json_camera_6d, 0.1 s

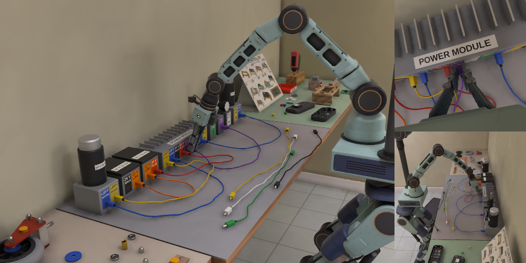R -17 56 1695, -30 82 48, 49 -30 82, 12. Base. Camera 661, -3 -94 -33
{"arm": {"position": [-0.017, 0.056, 1.695], "rotation": [-0.818, -0.483, 0.313, 0.490, -0.298, 0.819], "gripper": 0.012}, "base": [0.000, 0.000, 0.000]}

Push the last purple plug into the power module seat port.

{"arm": {"position": [-0.022, 0.055, 1.697], "rotation": [-0.816, -0.488, 0.309, 0.489, -0.298, 0.820], "gripper": 0.000}, "base": [0.000, 0.000, 0.000]}
